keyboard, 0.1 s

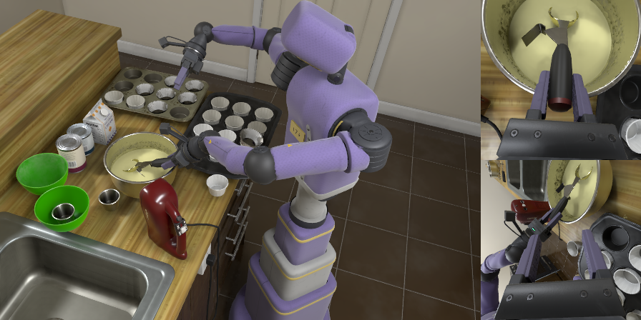R -135 793 1127, -39 56 -73, -11 76 64, 49. L -146 924 926, -67 70 25, 36 1 93, 26. Camera 1042, 4 70 71, 100 -6 0

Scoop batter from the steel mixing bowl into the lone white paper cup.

L> d1 r1 i1 j1 x26
